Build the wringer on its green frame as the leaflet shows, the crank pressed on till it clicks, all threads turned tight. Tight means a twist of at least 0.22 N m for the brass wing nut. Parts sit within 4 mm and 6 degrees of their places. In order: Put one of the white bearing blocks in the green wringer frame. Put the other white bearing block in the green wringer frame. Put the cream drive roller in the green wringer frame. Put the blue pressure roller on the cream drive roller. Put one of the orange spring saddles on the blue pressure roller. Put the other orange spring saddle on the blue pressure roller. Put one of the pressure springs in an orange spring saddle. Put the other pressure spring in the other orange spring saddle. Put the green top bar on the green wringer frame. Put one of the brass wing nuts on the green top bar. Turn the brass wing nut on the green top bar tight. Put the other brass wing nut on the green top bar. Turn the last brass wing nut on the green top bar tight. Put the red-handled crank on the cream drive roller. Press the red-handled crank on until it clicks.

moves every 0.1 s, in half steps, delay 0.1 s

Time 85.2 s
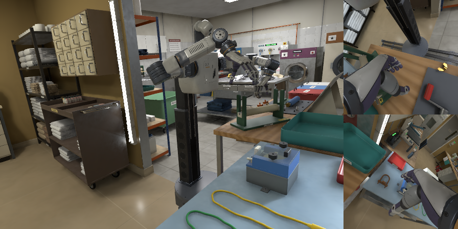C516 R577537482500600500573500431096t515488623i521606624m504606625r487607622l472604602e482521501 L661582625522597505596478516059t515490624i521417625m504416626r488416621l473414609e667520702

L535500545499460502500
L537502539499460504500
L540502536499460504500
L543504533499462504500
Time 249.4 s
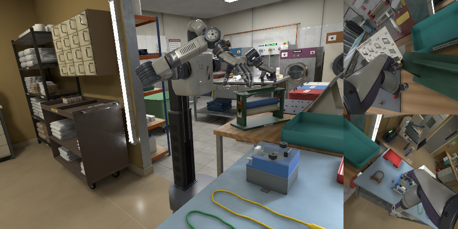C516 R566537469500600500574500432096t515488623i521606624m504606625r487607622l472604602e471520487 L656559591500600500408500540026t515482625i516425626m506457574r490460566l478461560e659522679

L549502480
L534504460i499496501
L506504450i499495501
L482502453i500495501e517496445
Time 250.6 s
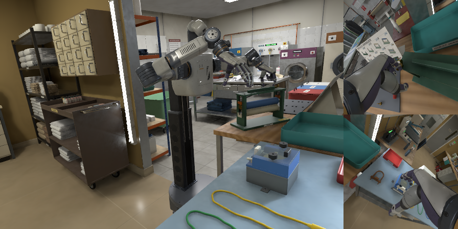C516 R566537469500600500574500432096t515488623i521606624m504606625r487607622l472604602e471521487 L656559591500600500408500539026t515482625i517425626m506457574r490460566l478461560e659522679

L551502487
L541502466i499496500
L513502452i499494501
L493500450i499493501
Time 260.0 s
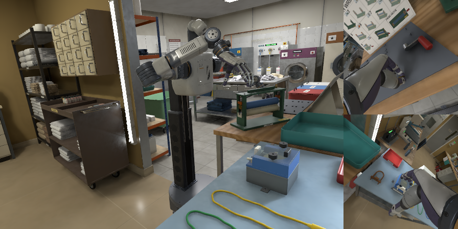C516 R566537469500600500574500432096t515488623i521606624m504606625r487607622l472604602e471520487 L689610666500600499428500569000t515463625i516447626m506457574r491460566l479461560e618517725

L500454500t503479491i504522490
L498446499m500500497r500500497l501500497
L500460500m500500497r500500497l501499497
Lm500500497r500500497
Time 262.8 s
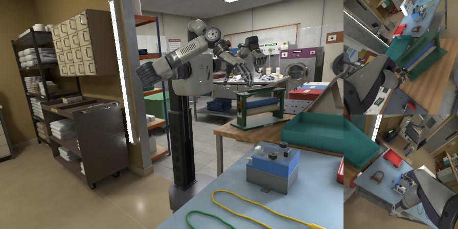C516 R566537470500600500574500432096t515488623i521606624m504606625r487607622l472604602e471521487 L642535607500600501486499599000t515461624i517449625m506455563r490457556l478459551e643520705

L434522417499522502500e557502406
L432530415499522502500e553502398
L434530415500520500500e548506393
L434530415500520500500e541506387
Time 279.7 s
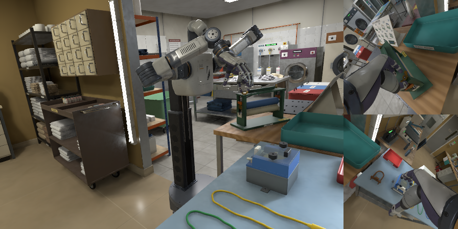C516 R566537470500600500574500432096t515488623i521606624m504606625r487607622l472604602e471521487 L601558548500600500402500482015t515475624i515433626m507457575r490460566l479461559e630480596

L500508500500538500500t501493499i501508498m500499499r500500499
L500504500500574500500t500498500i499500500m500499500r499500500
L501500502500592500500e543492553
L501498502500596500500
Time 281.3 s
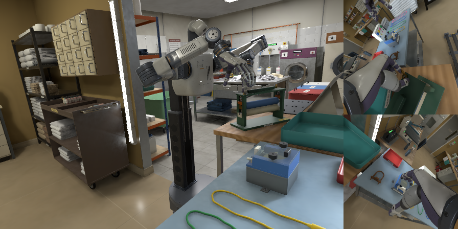C516 R566537469500600500574500432096t515488623i521606624m504606625r487607622l472604602e471521487 L602559548500600499527501596011t524471624i515433626m507456575r490460566l479461559e657492636

Lt492488497i502515496m500500497r500500497l500500498
L495500503500502500500t494480494i504521493
L495498503502490501500t493482494m500500497r500500497l501500497
L493492502502480501500t492485495i503518494m500500497r500500497
L493480502501484498500t491494498i502513496m500500497l501500498
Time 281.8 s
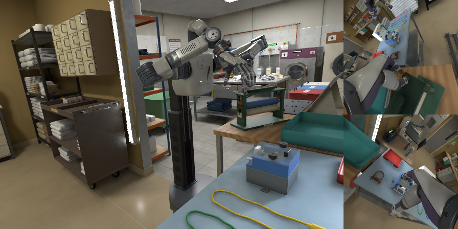C516 R566537469500600500574500432096t515488623i521606624m504606625r487607622l472604602e471521487 L602559548499600499524501597002t525463622i515436625m507456572r490460563l479460557e657492636

L495462503t491499500i501509498m500500497r500500497l500500498
L495442505t493503501i501505499m500500497l500500498
L496440505t497513503i499492502m499502504r500499504l500501504
L499460502
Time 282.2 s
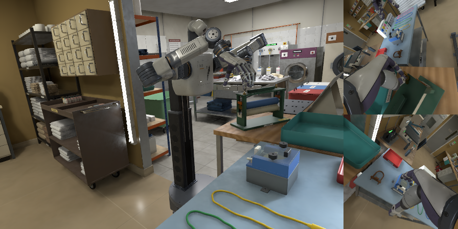C516 R566537469500600500574500432096t515488623i521606624m504606625r487607622l472604602e471521487 L601553548500600499517501599000t517460622i516444623m507456568r490460560l479460554e656488636

Lt499508502i499493502
L503500497502500501500m500499502r500500502
hold
Lm500499501
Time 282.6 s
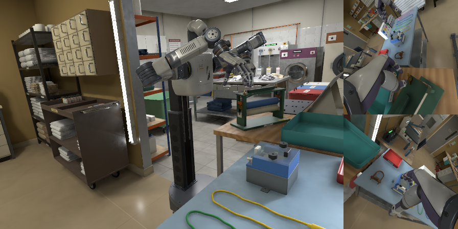C516 R566537469500600500574500432096t515488623i521606624m504606625r487607622l472604602e471521487 L601548548500600500517500599010t515471624i515435626m506458573r490460565l479461559e655486638

Lm500499501
hold
hold
Lt500505501i500493501m500500505
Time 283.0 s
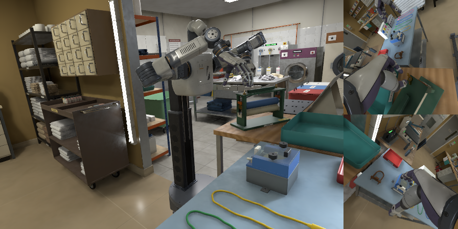C516 R566537470500600500574500432096t515488623i521606624m504606625r487607622l472604602e471521487 L601548548500600500517500599011t515472625i515435626m506456574r490460566l479461559e655486637

Lt499518502i499480502m499496522
Lt500529501i505468500m498474543
Lt500531498i506471498m499445544
Lt501523497i507480497m501449527
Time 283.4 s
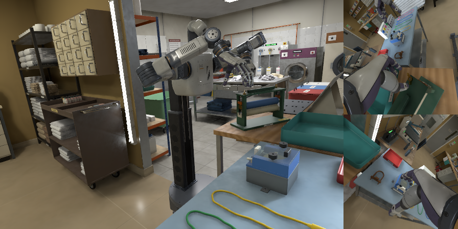C516 R566537469500600500574500432096t515488623i521606624m504606625r487607622l472604602e471521487 L601548548500600500517500599040t515488627i516415628m505452599r490460566l479461559e655486637

L500500500t500514497i505490498m502465508
Lm501484500
hold
hold
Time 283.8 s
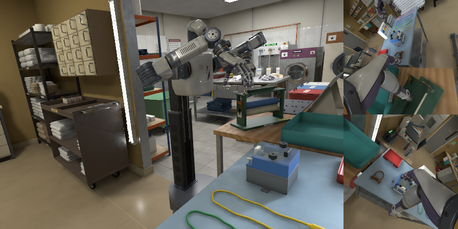C516 R566537469500600500574500432096t515488623i521606624m504606625r487607622l472604602e471521487 L601548548500600500517500599096t515511623i523395624m506397626r490460566l479461559e655486637

Le511526497
Le523558492
Le528580487
Le525580486
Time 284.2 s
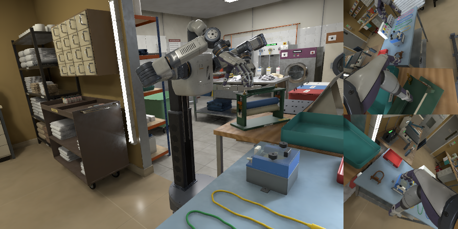C516 R566537469500600500574500432096t515488623i521606624m504606625r487607622l472604602e471521487 L601548548500600500517500599096t515512623i524394624m506394626r490460566l479461559e657491637

Le519582483
Le514584479
Le510584478
L498502499e504580476
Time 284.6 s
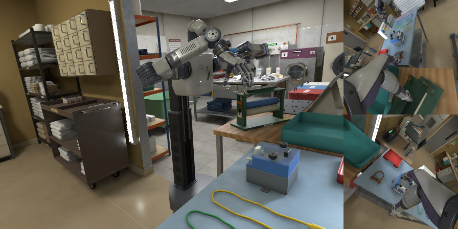C516 R566537470500600500574500432096t515488623i521606624m504606625r487607622l472604602e471521487 L601548548500600500517500599096t515512623i524394624m506394626r490460566l479461559e661508633

Le501580475
Le493582471
Le490586470
Le484586469
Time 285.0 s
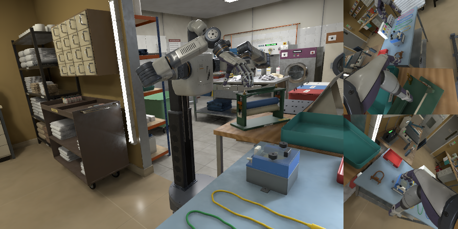C516 R566536469500600500574500432096t515488623i521606624m504606625r487607622l472604602e471521487 L601548548500600500517500599096t515512623i524394624m506394626r490460566l479461559e662524628

Le480578468
hold
L500500500e492520490
hold
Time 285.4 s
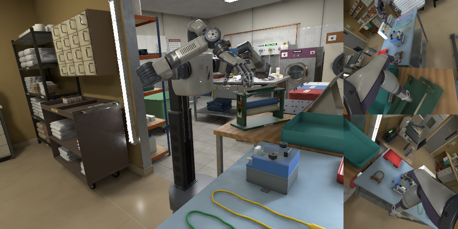C516 R566537469500600500574500432096t515488623i521606624m504606625r487607622l472604602e471521487 L601548548500600500517500599096t515512623i524394624m506394626r490460566l479461559e658539623

hold
hold
L530496533499492498500t500498501i500503501m500502500
L562494567500482494500t500488501i500509501m500512499
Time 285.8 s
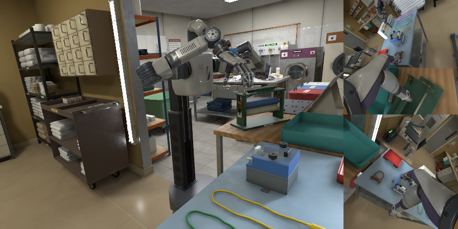C516 R566537470500600500574500432096t515488623i521606624m504606625r487607622l472604602e471521487 L601548548500600500517500599096t515512623i524394624m506394626r490460566l479461559e658540622

L581492589500476492500i500509501
L581492589500478492500t500494501i500506501m500510500
L580494586500478492500i500505500
L579496584500478492500
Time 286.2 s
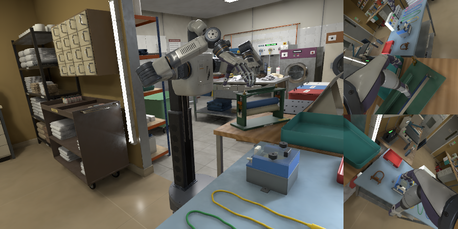C516 R566536470500600500574500432096t515488623i521606624m504606625r487607622l472604602e471521487 L615547563505600499503500600082t515502625i524403625m506406625r490460566l479461559e663538642

L579498584502476492500t500501499
L581498584502476492500t500498499
L580500586502478492500t500497500
L580500586502478492500t500497500
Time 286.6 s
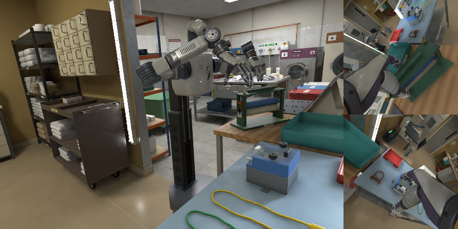C516 R566537469500600500574500432096t515488623i521606624m504606625r487607622l472604602e471521487 L632546581510599501487500599080t515502625i524407625m506408626r490460566l479461559e661536668

L579500584502478492500t500496501i500503501m500503500
L581500582503476490500t500498500i500501500m501500500
L577506581505476491500t500494500i500504500m500503499r500500499
L574516578504478493500t500486500i500507500m500506499r500500497l500499498
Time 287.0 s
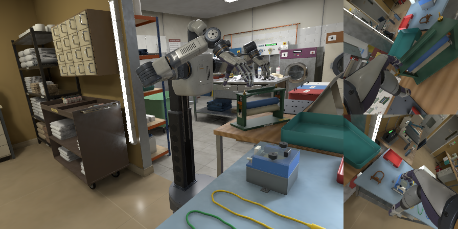C516 R566537469500600500574500432096t515488623i521606624m504606625r487607622l472604602e471521487 L648546598516599504471500596074t515498625i524409626m506409626r490460566l479461559e651530694

L566538570504478493500t500502500i500498500m500498500r500500501l500500501
L556560559502478492500l500500501
L546582550505476491500r500500502
L542594543505478491500t500503499
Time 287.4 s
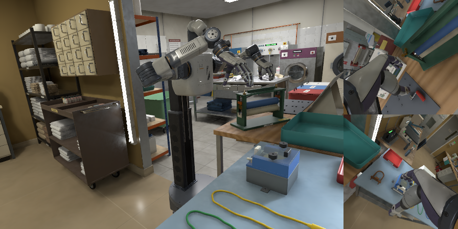C516 R566537470500600500574500432096t515488623i521606624m504606625r487607622l472604602e471521487 L662553613519598510456500590071t515495625i524410626m506409625r490460566l478461559e636518712

L541602540504478493500e482484514
L541602540504478493500e495500503
L538604542504476493500
L538604542504476493500
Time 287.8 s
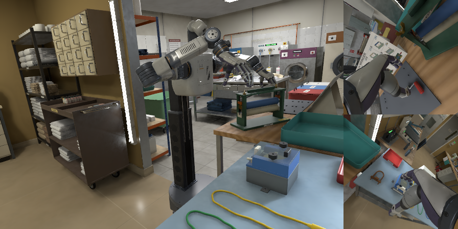C516 R566537469500600500574500432096t515488623i521606624m504606625r487607622l472604602e471521487 L670573622522596516443499582076t515498624i524408626m506408625r490460566l478461560e632514715

L538604542506476493500
L537594537506480493500
L525562523504486495500
L510524509
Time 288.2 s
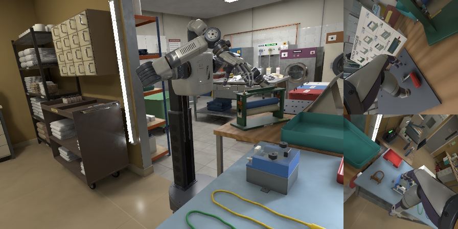C516 R566537469500600500574500432096t515488623i521606624m504606625r487607622l472604602e471520487 L678593631523595523430499572076t515498624i524408626m506408625r490460566l478461560e635517713

hold
hold
hold
hold
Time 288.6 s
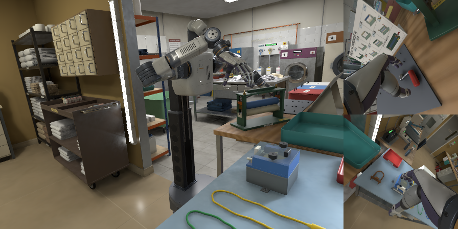C516 R566537469500600500574500432096t515488623i521606624m504606625r487607622l472604602e471520487 L679597632523594524428500570076t515498624i524408626m506408625r490460566l478461560e636518713

L504520501
L505538504
L505548505502502501500
L507544506
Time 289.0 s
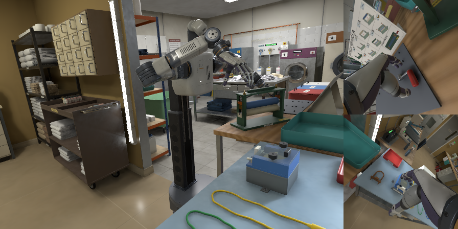C516 R566537469500600500574500432096t515488623i521606624m504606625r487607622l472604602e471520487 L680600632523594524428500570076t515498624i524408626m506408625r490460566l478461560e637519712

L505538505
L503532505
L503528505
L503522503
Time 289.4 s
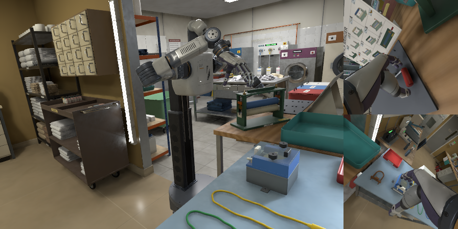C516 R566537469500600500574500432096t515488623i521606624m504606625r487607622l472604602e471520487 L681608633523594525429499570076t515498624i524408626m506408625r490460566l478461560e638522711

L502514501
hold
hold
hold
Lt500494500i500504500m500505500
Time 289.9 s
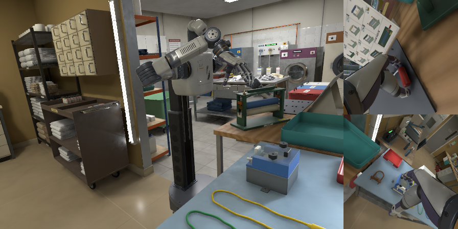C516 R566537469500600500574500432096t515488623i521606624m504606625r487607622l472604602e471520487 L681611633524594525429499570076t515498624i523408626m506408625r490460566l478461560e639524710

hold
Lt500494500i500505500m500505500
Lt500495500i500505500m500505500
Lt500495500i500505500m500505500
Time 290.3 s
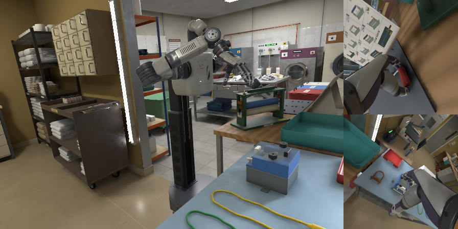C516 R566537469500600500574500432096t515488623i521606624m504606625r487607622l472604602e471520487 L681611633524594525429500570065t515493624i523412625m506413625r490460566l478461560e639524710

Lt500495500i501505500m500505500
Lt500501500i501505500m500505500
Lt500501500i500505500m500500499
Li500505500m500499500
Li500501500
Lt500486499i500506500m500507499r500500499l501500499
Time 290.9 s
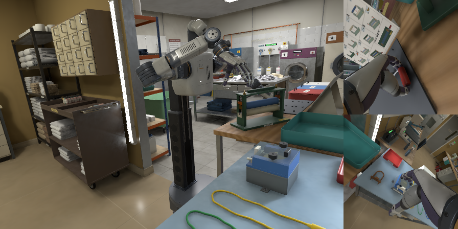C516 R566537469500600500574500432096t515488623i521606624m504606625r487607622l472604602e471520487 L681611633524594524429500570061t515492624i524418625m506416625r490460566l478461560e639524710

Lt501472496i499512499m500514497r500500497l501500497
Lt503462492i499519497m500518495
Lt503464492r500500497l501500497
L500494500t503463492i499521497m499520496r500500497l501499497
L500482500t503463491
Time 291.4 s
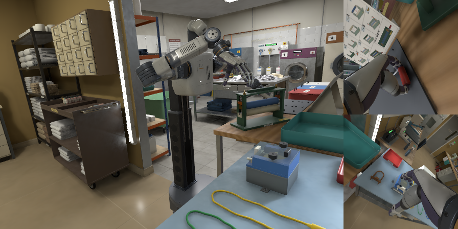C516 R566537469500600500574500432096t515488623i521606624m504606625r487607622l472604602e471520487 L681611633524594524429500570056t515489624i524418625m507418625r490460563l479461557e639523710

L500464500i498520497r500500497l500500498
L500446500i498519497m499518495r500500497l500500498
L501448498
L501470498
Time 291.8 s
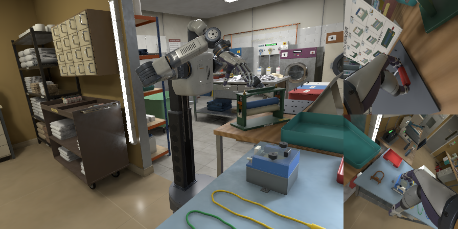C516 R566537469500600500574500432096t515488623i521606624m504606625r487607622l472604602e471521487 L681605634523594525429499570055t515489624i524419625m506419626r490460559l479461554e637520711

Lr500499498l500499499
hold
hold
Lr499499499l500499499 B500501500
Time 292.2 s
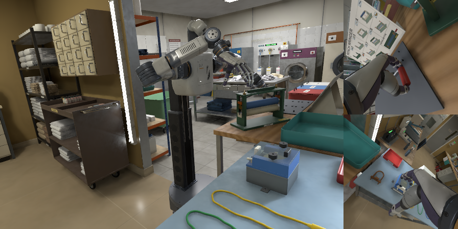C516 R566537469500600500574500432096t515488623i521606624m504606625r487607622l472604602e471520487 L681601633523594525429499570055t515489624i523419625m506419625r490459557l479460552e636519712

B500510500
B500524500
Lr500498499 B501538499
B502542499
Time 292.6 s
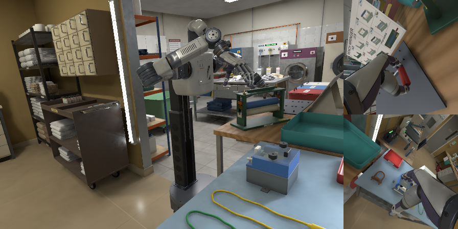C516 R568537471500600501574500432096t515488623i521606624m504606625r487607622l472604602e474520491 L683600635524594525429499570055t515489624i523419625m506419625r490459556l478459551e639519715

B501535500
B500518500
hold
L488490491
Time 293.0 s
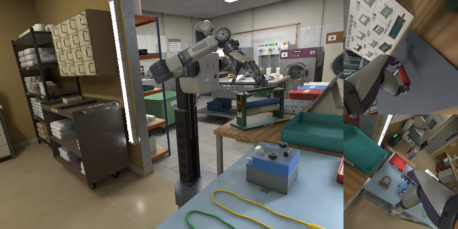C516 R581536484499600499574500432096t515488623i521606624m504606625r487607622l472604602e484520501 L695602648523594524429499570055t515489624i523419625m506419625r490457556l478459551e649519725

hold
hold
hold
hold
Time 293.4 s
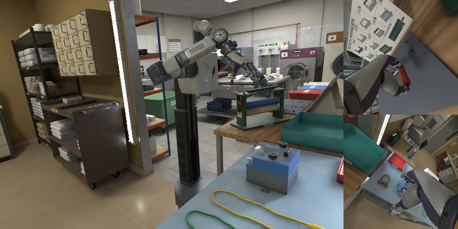C516 R577537481500600500573500432096t515488623i521606624m504606625r487607622l472604602e483520500 L693601645524594525429499570055t515489624i523419625m506419625r490457556l478459551e649519725

L497498497501500498500
hold
hold
L501500502
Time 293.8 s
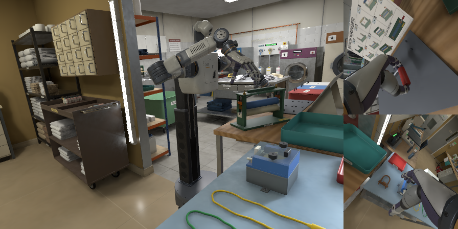C516 R578537482500600500573500432096t515488623i521606624m504606625r487607622l472604602e483520500 L693601646524594525429500570055t515489624i523419625m506419625r490457556l478459551e649519725

L501500498500506500500
L498496485500520500500
L497492474500534500500
L495490472500540500500
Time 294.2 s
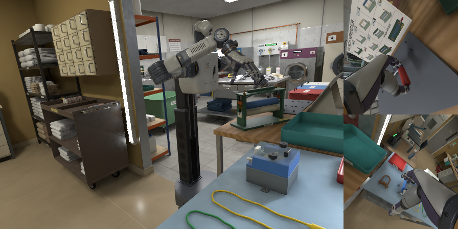C516 R578537482500600500573500432096t515488623i521606624m504606625r487607622l472604602e483520500 L693601645525594523433500574055t515489624i523419625m506419625r490457556l478459551e649519725

L497492472500540500500
L497494472501540498500
L497494472500540500500
L497492472500540500500
